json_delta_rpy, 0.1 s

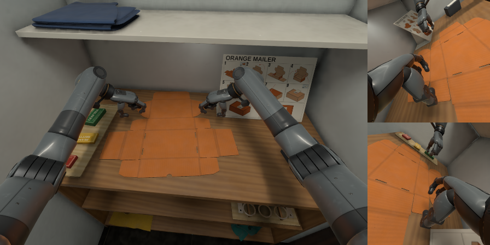R 687 -127 83, 1 10 -99, 28 96 10, 29, tips 17 15 110, 27 76 109, 6 44 75, -13 40 67. L 683 223 86, 3 -11 -99, -35 93 -12, 29, tips 17 -15 110, 27 -76 109, 6 -44 75, -13 -40 67. Base. Head 0 46. Camera 131 0 597, 70 0 -72, 0 -100 0

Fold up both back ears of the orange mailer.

{"right": {"position": {"x": 4.1, "y": 1.7, "z": -17.0}, "rotation": {"roll": 0.1, "pitch": 0.0, "yaw": 0.2}, "grip": 0.31, "thumb": {"thumb_x": 0.0, "thumb_y": -0.8, "thumb_z": -0.9}}, "left": {"position": {"x": 3.3, "y": 4.0, "z": -16.3}, "rotation": {"roll": 0.0, "pitch": -0.2, "yaw": -0.4}, "thumb": {"thumb_x": -0.1, "thumb_y": 0.1, "thumb_z": -0.9}}}
